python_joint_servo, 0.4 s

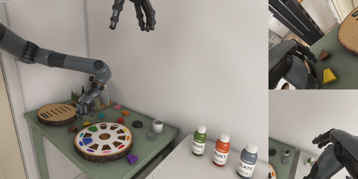R joints 84 51 -44 106 -114 102 -116, 505 -22 467, 0 0 -100, 100 0 0, 96, tips 17 -13 122, 29 106 123, 6 107 125, -18 107 121. L joints 33 52 -49 97 94 -99 -117, 425 221 63, 0 -4 -100, 94 34 -1, 25, tips 17 -18 124, 26 -75 125, 6 -44 74, -13 -40 66. Torso joints 747. Camera 204 -500 453, 53 78 -33, 83 -55 3
right.servo_j([1.461, 0.888, -0.776, 1.854, -1.985, 1.782, -2.024])
right.gripper.move(0.096)
right.move_thumb(0.017, -0.013, 0.122)
right.move_index(0.029, 0.106, 0.123)
right.move_middle(0.006, 0.107, 0.125)
right.move_ring(-0.018, 0.107, 0.121)
left.servo_j([0.576, 0.904, -0.847, 1.697, 1.634, -1.729, -2.041])
left.gripper.move(0.025)
left.move_thumb(0.017, -0.018, 0.124)
left.move_index(0.026, -0.075, 0.125)
left.move_middle(0.006, -0.044, 0.074)
left.move_ring(-0.013, -0.040, 0.066)
torso.move(0.747)

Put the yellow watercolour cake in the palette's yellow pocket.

right.servo_j([1.461, 0.889, -0.776, 1.855, -1.985, 1.783, -2.023])
left.servo_j([0.580, 0.897, -0.862, 1.648, 1.612, -1.728, -2.032])
left.move_index(0.027, -0.075, 0.125)
left.move_ring(-0.013, -0.040, 0.067)
